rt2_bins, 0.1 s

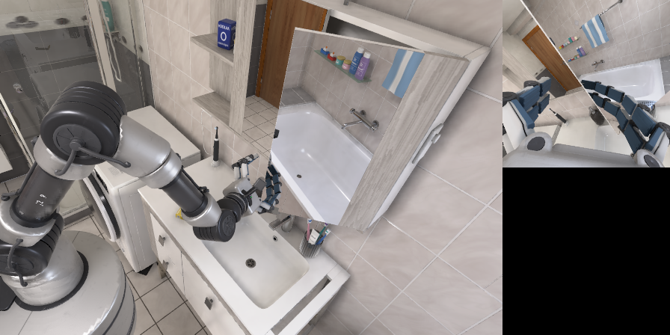R 319 -496 1412, 88 -43 -21, -45 -59 -67, 120. Camera -305 -431 2008, 74 -3 -67, 6 -99 11

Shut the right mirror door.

0 144 124 128 127 124 130 1
